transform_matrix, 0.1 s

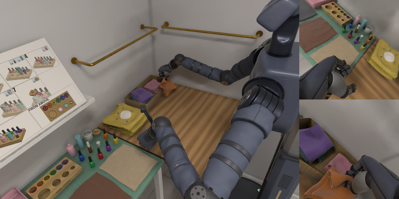R 691 -341 102, 13 -12 -98, 99 -3 14, 5, tips 14 31 125, 22 49 125, 4 52 127, -12 47 122, -28 49 110. L 488 232 153, 24 -74 -63, -57 -63 53, 31, tips 15 -24 124, 21 -70 125, 4 -70 125, -12 -69 122, -28 -72 110. Base. Camera 90 825 858, 44 -69 -58, -87 -48 -8
right matrix: 0.050 0.990 0.132 0.691 0.992 -0.034 -0.118 -0.341 -0.113 0.137 -0.984 0.102; gripper: 0.005; thumb: 0.014 0.031 0.125; index: 0.022 0.049 0.125; middle: 0.004 0.052 0.127; ring: -0.012 0.047 0.122; little: -0.028 0.049 0.110
left matrix: 0.790 -0.565 0.239 0.488 -0.228 -0.632 -0.740 0.232 0.569 0.530 -0.628 0.153; gripper: 0.031; thumb: 0.015 -0.024 0.124; index: 0.021 -0.070 0.125; middle: 0.004 -0.070 0.125; ring: -0.012 -0.069 0.122; little: -0.028 -0.072 0.110
base: 0.000 0.000 0.000

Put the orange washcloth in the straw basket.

right matrix: 0.026 0.988 0.153 0.708 0.995 -0.011 -0.098 -0.342 -0.096 0.155 -0.983 0.102; gripper: 0.000; thumb: 0.018 0.059 0.115; index: 0.019 0.036 0.119; middle: 0.005 0.041 0.122
left matrix: 0.790 -0.565 0.239 0.488 -0.228 -0.632 -0.741 0.232 0.569 0.530 -0.628 0.153; gripper: 0.030; index: 0.021 -0.069 0.125; little: -0.028 -0.071 0.109
